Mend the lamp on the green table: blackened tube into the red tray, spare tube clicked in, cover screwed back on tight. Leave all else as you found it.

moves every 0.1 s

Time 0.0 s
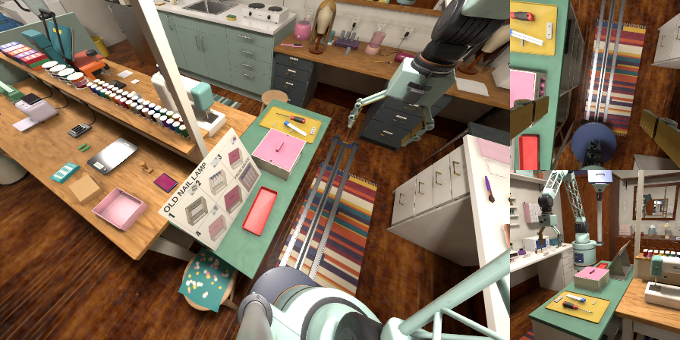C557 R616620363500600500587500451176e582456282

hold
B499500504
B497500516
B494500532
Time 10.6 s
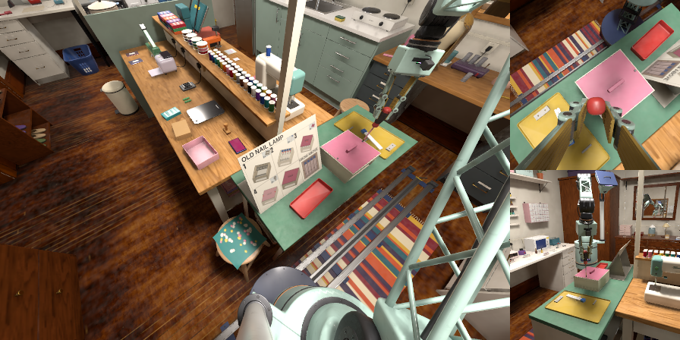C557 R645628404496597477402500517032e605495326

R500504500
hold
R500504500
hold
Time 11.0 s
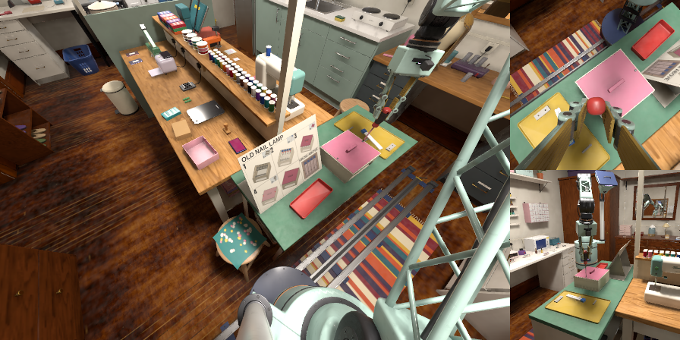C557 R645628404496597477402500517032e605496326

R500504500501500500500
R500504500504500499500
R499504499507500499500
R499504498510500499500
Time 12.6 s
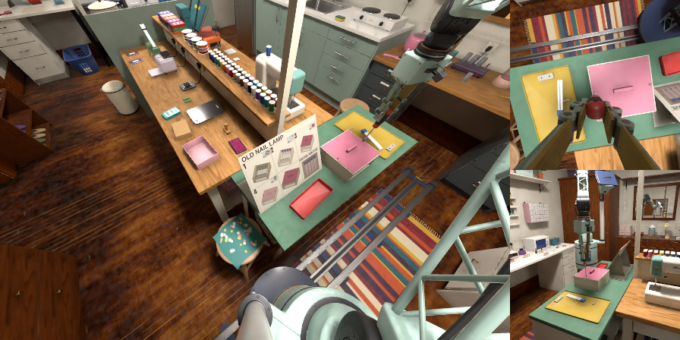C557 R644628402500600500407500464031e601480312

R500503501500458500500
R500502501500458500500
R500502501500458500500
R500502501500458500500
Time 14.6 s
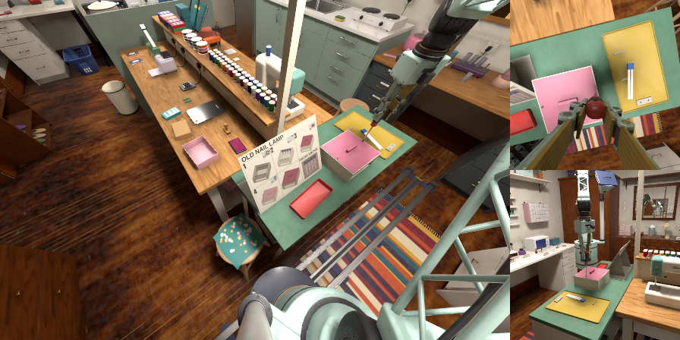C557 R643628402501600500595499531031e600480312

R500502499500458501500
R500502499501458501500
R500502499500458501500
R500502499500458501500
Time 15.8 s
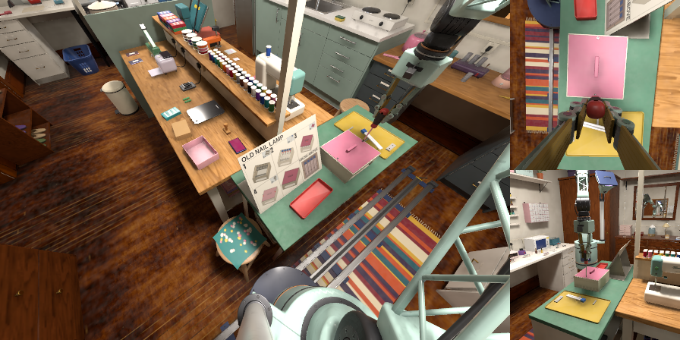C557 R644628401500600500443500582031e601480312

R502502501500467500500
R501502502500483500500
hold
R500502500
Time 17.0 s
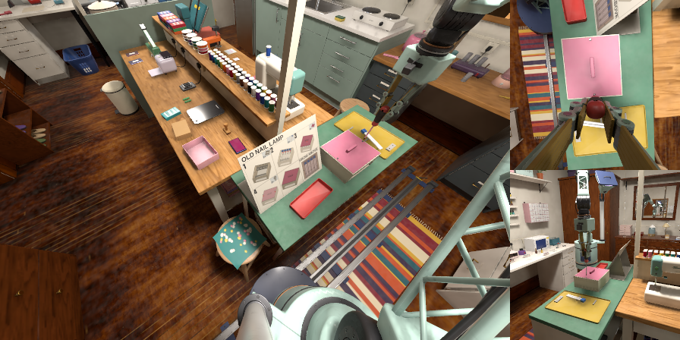C557 R643624401500600500469500595031e600478310

R499498502500541500500
R500499502499541500500
R499498502499541500500
R500498502500541500500
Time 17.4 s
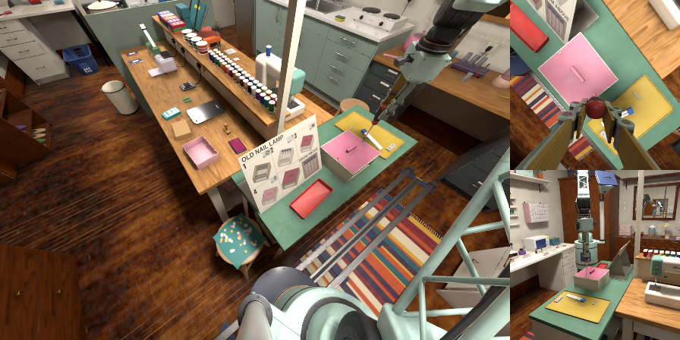C557 R643624402500600500528500596031e600479310

R500498502500541500500
R500499501500541500500
R500499501500541500500
R501498502500541500500
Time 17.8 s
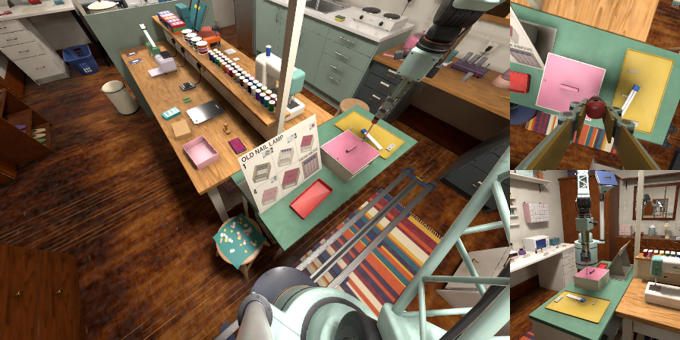C557 R643623403500600500578500563031e600479311

R502498502500542500500
R502499502500542500500
R502498501500542500500
R502497501500542500500
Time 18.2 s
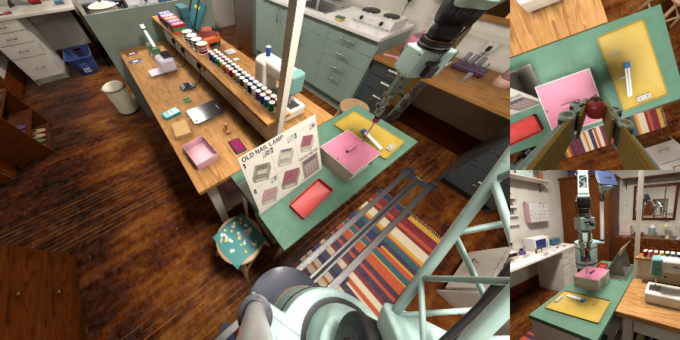C557 R643623403500600500600500506031e600479311

R502498501500541500500
R502499500500541500500
R502498499500542500500
R503498499500543500500
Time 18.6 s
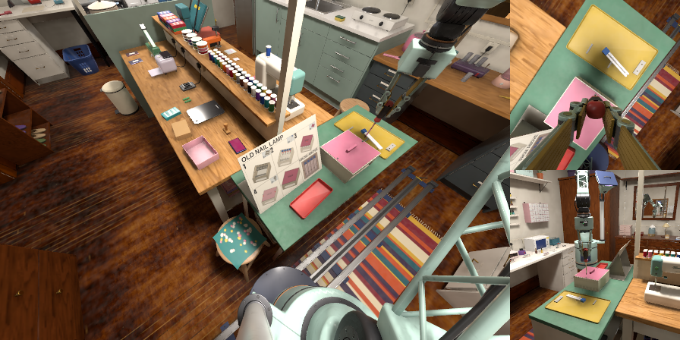C557 R644622403500600500585500448031e600479311

R503498499500543500500
R502499499500543500500
R501498498500543500500
R501498498500543500500
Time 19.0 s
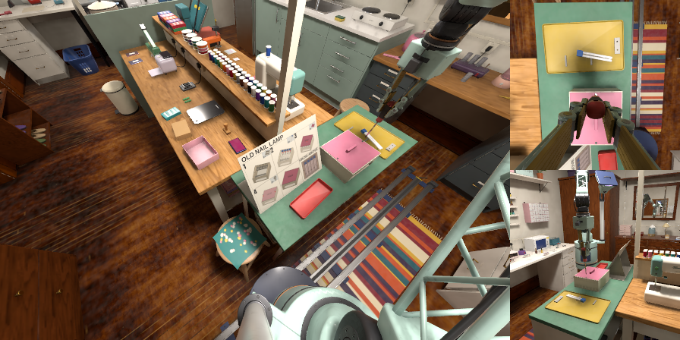C557 R645621403500600500538500407031e601479310

R502498498500543500500
R501498497499542500500
R500498497499541500500
R500498497500541500500
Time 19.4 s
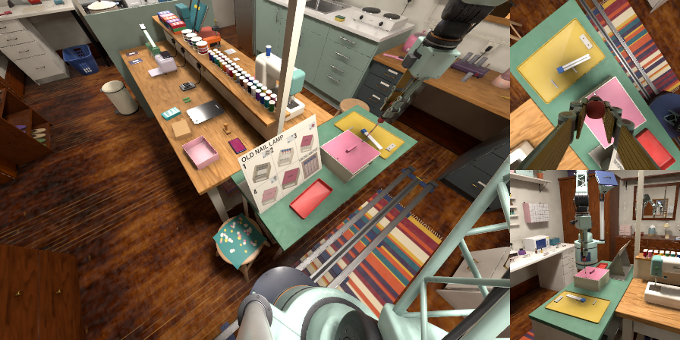C557 R646621402500600500477500403031e601478309

R500498497500541500500
R499498497500541500500
R499499498500529500500
R499500499500513500500
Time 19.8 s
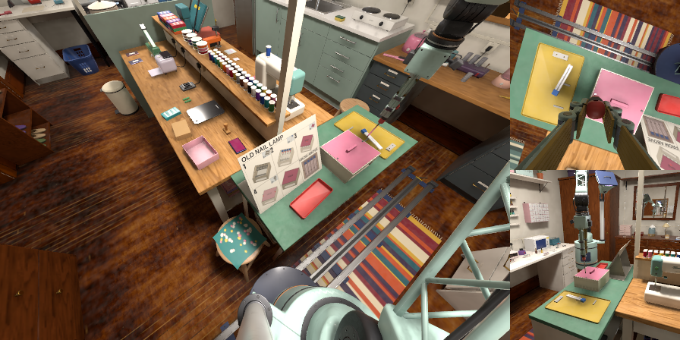C557 R645620401500600500430500429031e601477308

hold
hold
R499507501
R498514502
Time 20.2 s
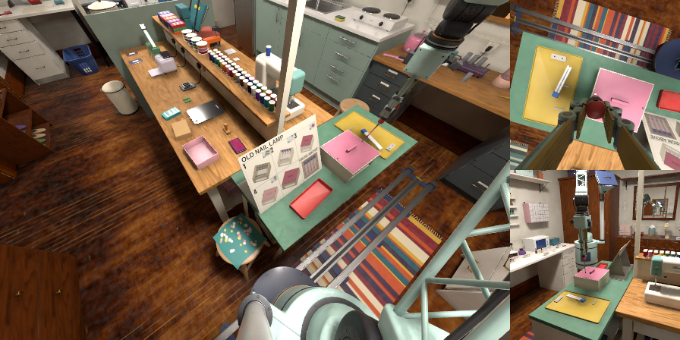C557 R645621401500600500428500430031e601478309

R498517502
R499513501
R500508500
R500505500
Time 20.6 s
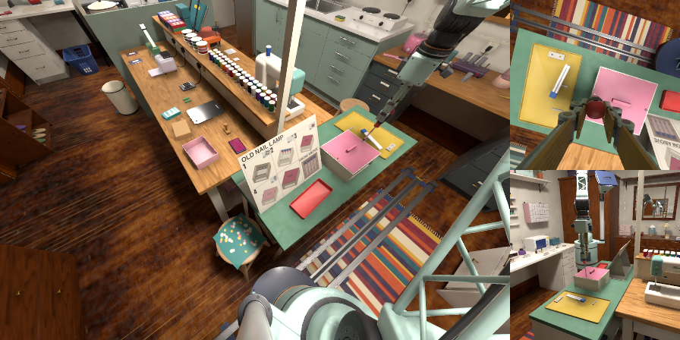C557 R645627401500600500428500430031e601480311

R500504500
R500504500500498500500
R500503501500483500500
R500503501500467500500
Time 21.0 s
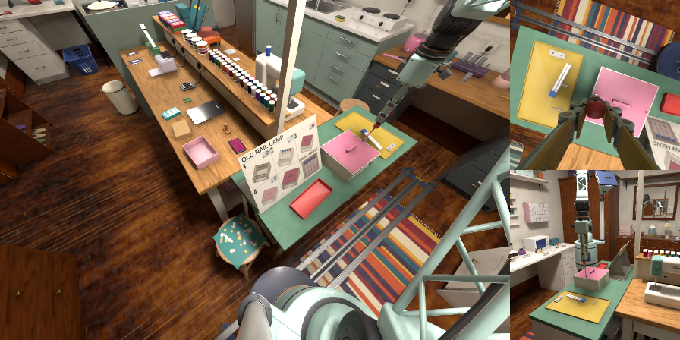C557 R645628401500600500435500424031e602480311

R500503501500459500500
R500503501500458500500
R500503501500457500500
R500503501500457500500
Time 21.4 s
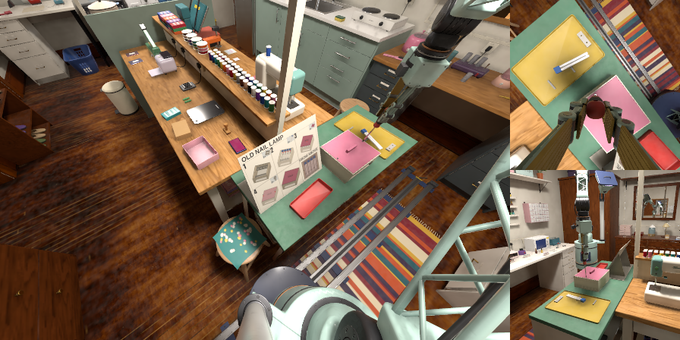C557 R645628402500600500490500400031e602481312

R500503501500457500500
R500503501500457500500
R499503501500457500500
R499503501500458500500
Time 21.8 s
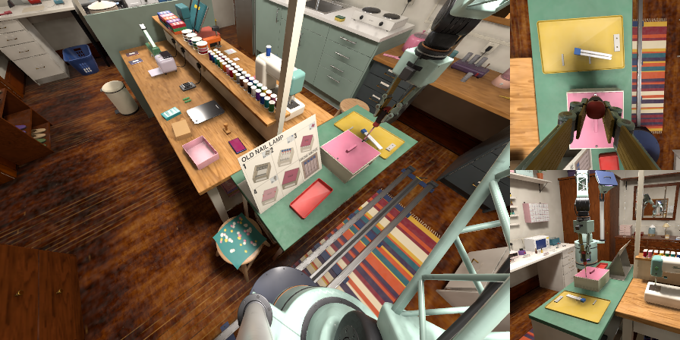C557 R644628402500600500550500413031e601481312

R499503501500458500500
R499503501500457500500
R499503500501457500500
R498503500501457500500
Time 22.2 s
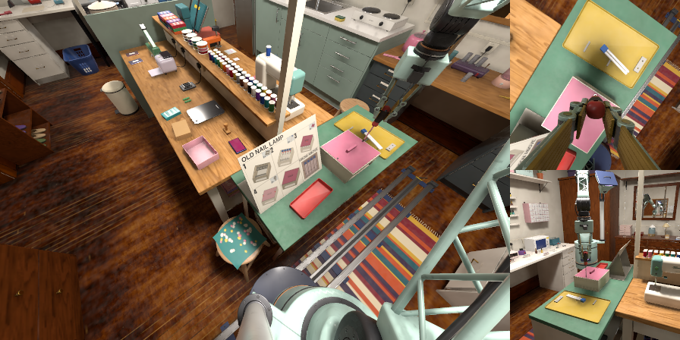C557 R644628403500600499591500458031e601481312

R499503500501457500500
R499503500500457501500
R499503499500457501500
R499503499500457501500
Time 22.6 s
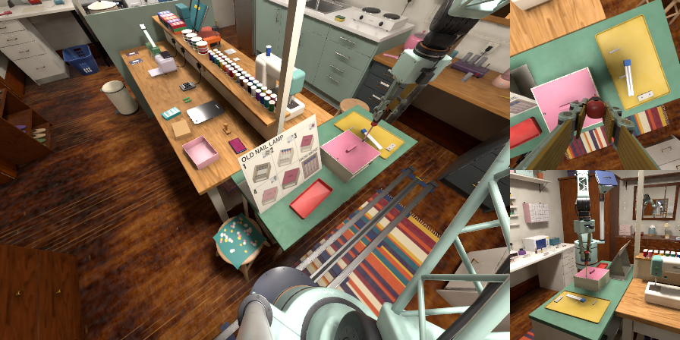C557 R644628403500600500598500519031e601481312

R498503499500457500500
R499503499500457500500
R499503498500457500500
R500503498500457501500
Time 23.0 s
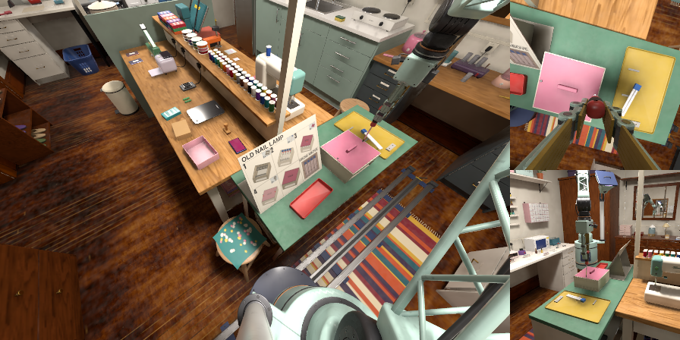C557 R643628402500600500568500573031e600480312

R500503499500457500500
R500502499499458500500
R500503498500458500500
R501503498500457500500
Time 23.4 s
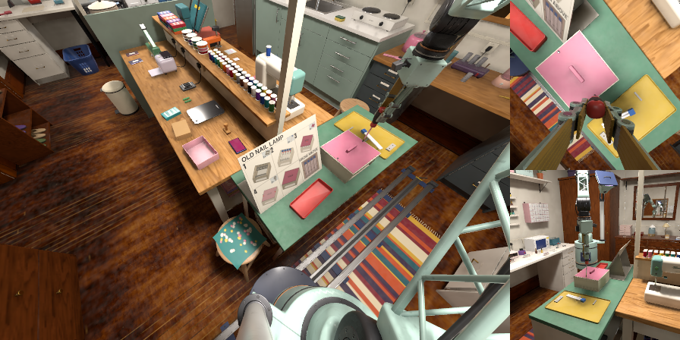C557 R643628402500600500513500599031e601480311

R501503498500457500500
R501502499500457499500
R501502499500457499500
R502503499500457500500
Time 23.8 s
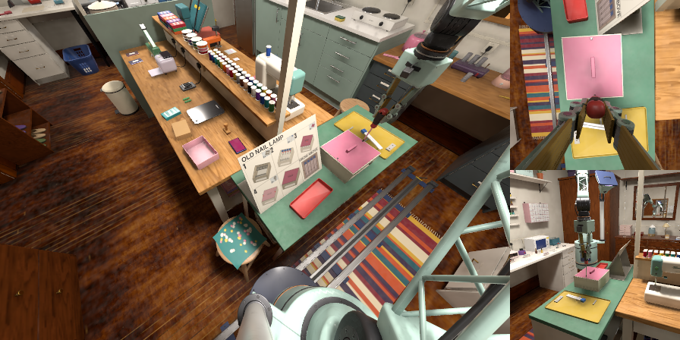C557 R643628401500600500453500588031e601480311

R502503500500459500500
R501503500501471500500
R500503500501488499500
hold
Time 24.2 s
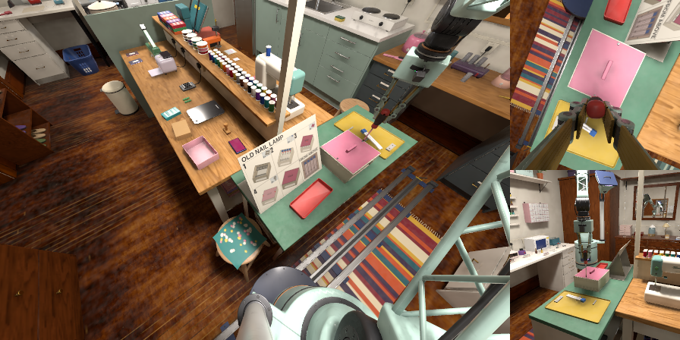C557 R643628401500600499422500562031e601480311

hold
R501499500501506500500
R501496500501515500500
R500496501500527500500
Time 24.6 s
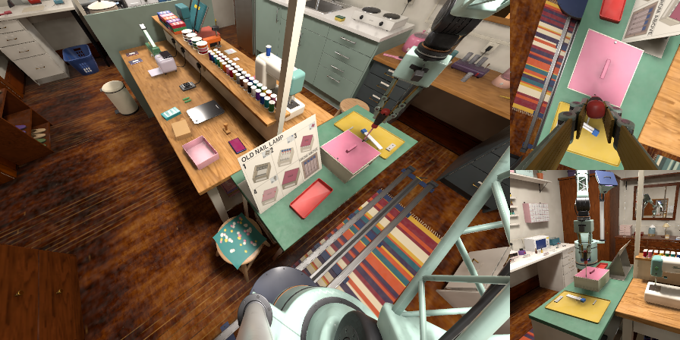C557 R643627401500600500428500570031e601480311

R499497501500536500500
R499500501500540500500
R499500501500541499500
R499500501500541500500
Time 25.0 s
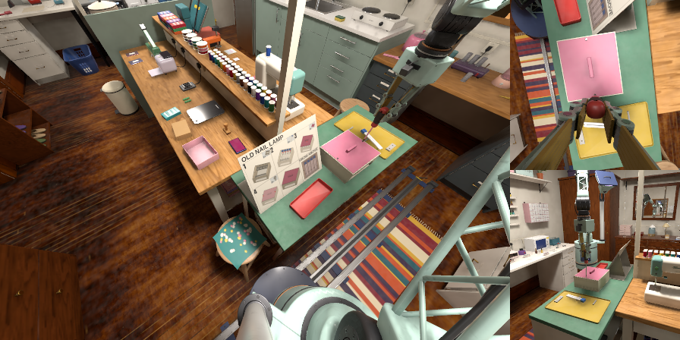C557 R643627401500600500476500597031e600479311

R499500501500541500500
R500499501500541500500
R500499501500541500500
R501500501500541500500
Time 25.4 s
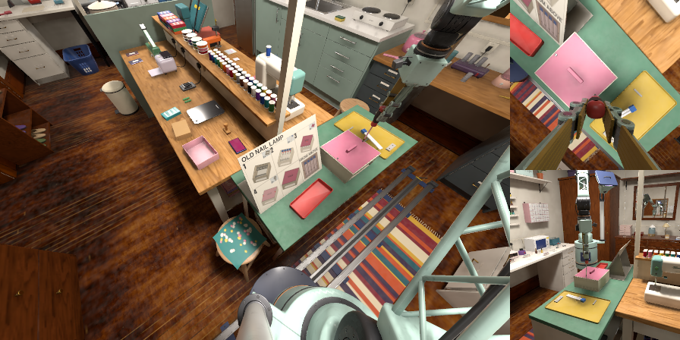C557 R643626402500600500536500593031e600479311

R501500501500541500500
R500500501500541500500
R500500501500541500500
R501500501500541500500
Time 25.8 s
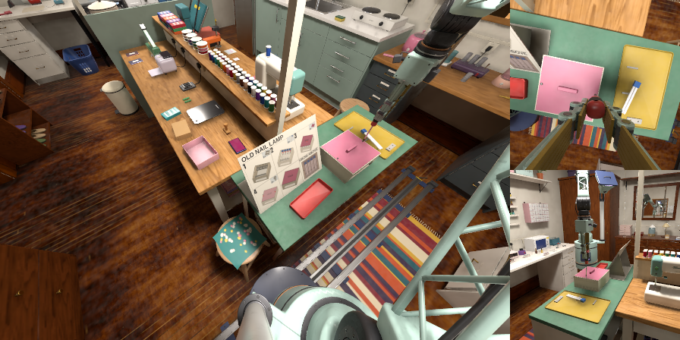C557 R643627402500600500582500557031e600480311

R501499501500541500500
R501499501500541500500
R501500501500541500500
R501500500500541500500
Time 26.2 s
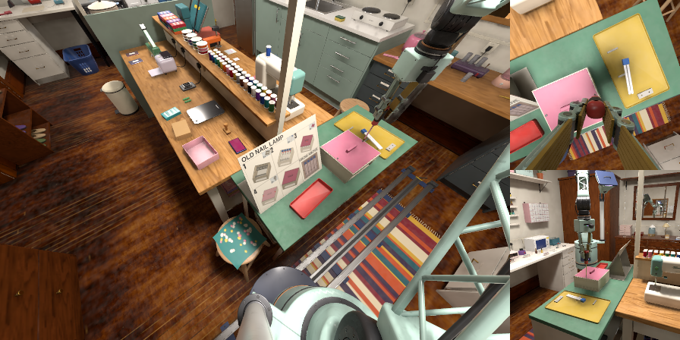C557 R644626402500600500600500500031e601480312

R501500500500541500500
R501499500500541500500
R502500500500541500500
R501500499500541500500
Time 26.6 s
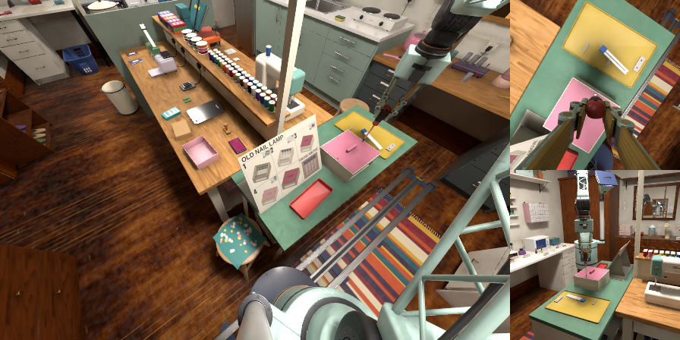C557 R644626402500600500582500443031e601480312

R501500499500541500500
R501500499500541500500
R501500499500541500500
R501500499500541500500
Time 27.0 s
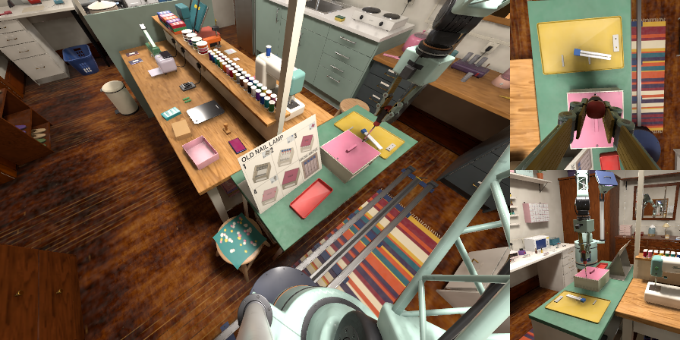C557 R645626402500600500535500406031e601480311

R500500499500541500500
R500500499500541500500
R500500499500541500500
R500499499500541500500
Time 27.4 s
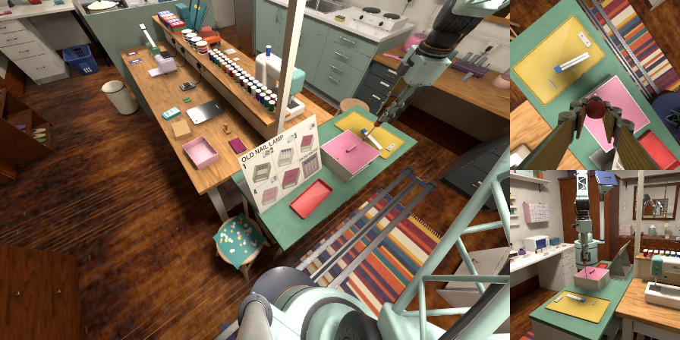C557 R645627402500600500476500403031e601480311

R500499499500541500500
R500500499500540500500
R500503499500528500500
R500506500500511500500
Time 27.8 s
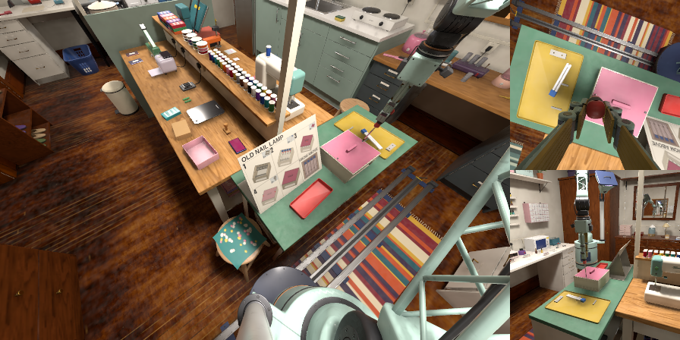C557 R645627401500600500430500429031e601480311

R500505501500488500500
R500502501500469500500
R500503501500459500500
R500502501501457500500
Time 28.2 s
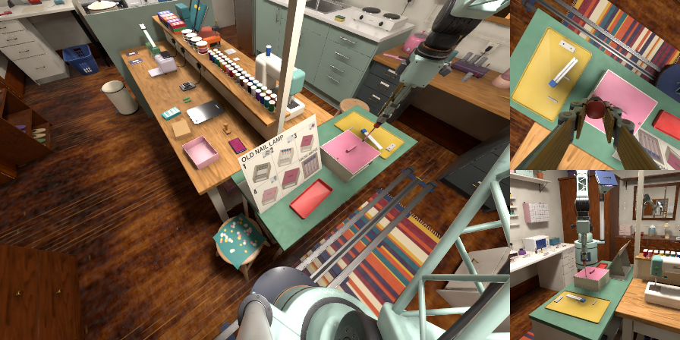C557 R645628402500600500457500410031e602480312

R500502501500457500500
R500502502500457500500
R499503502500457500500
R499503501500456500500
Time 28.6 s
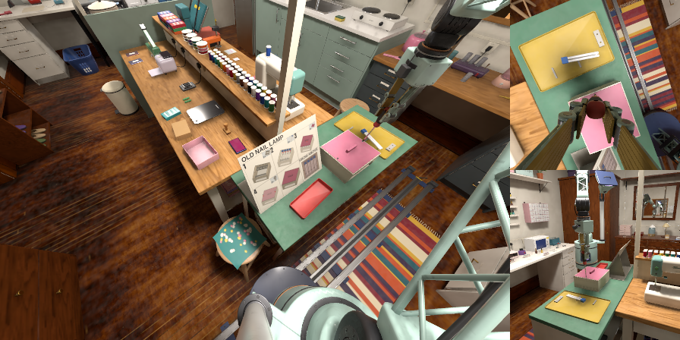C557 R645628402500600499518499402031e601481312

R499502501501456500500
R499502500501457501500
R499502501500457501500
R499502501500457500500
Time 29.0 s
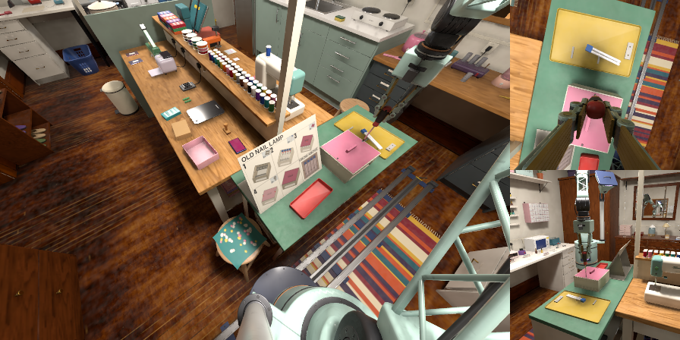C557 R644627402500600500572500430031e601481312

R498503501500457500500
R498502499501457500500
R499502499501457501500
R499502499500456501500
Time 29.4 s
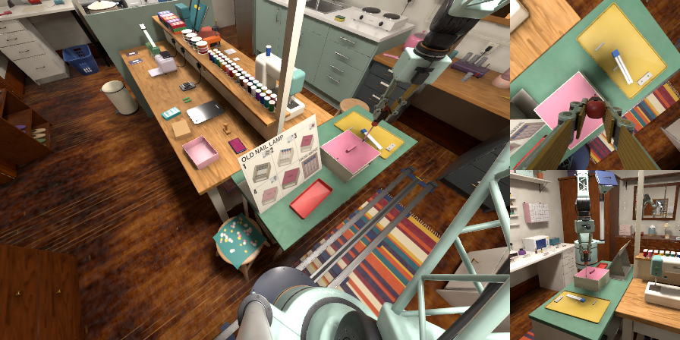C557 R644627402500600500599500485031e601480312

R499502500500457500500
R498502500500457500500
R498502499500457500500
R499502499500457500500
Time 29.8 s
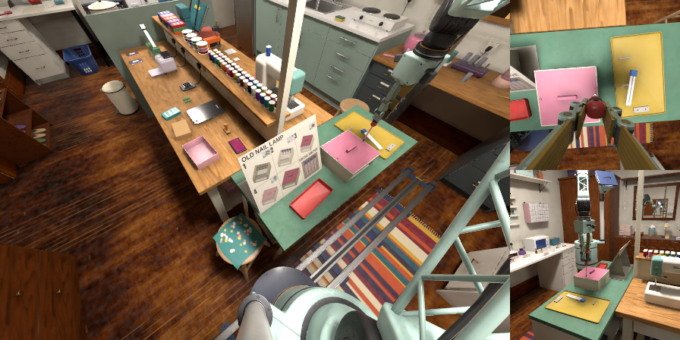C557 R643627402500600500589500546031e601480312

R499502499500457500500
R500502499500457500500
R500502499500457500500
R500502498500457500500
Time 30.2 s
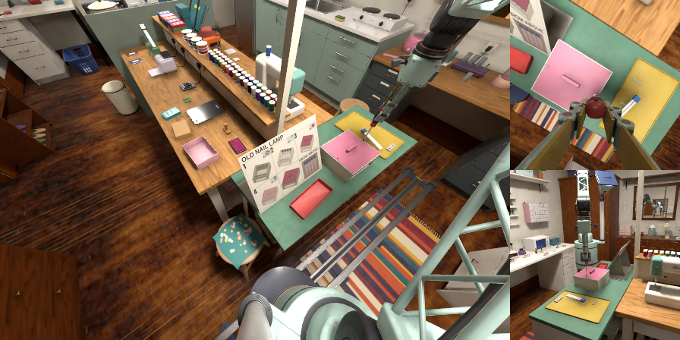C557 R643627402500600500545500589031e601480312

R500502498500457500500
R501502499500457500500
R501502499500457500500
R501502499500457500500
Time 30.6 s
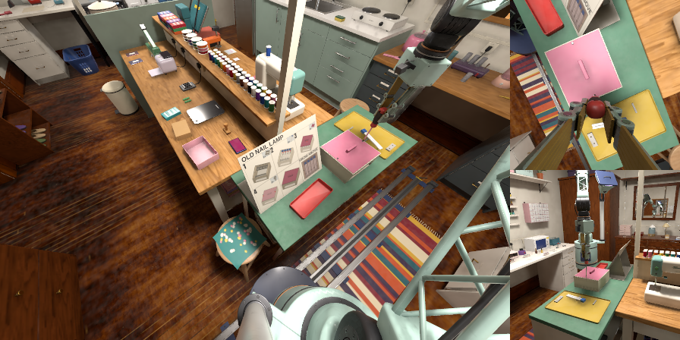C557 R643627401499600500485500599031e601480311

R501502499500457499500
R501502499500457499500
R501502499500457500500
R501502500500467500500
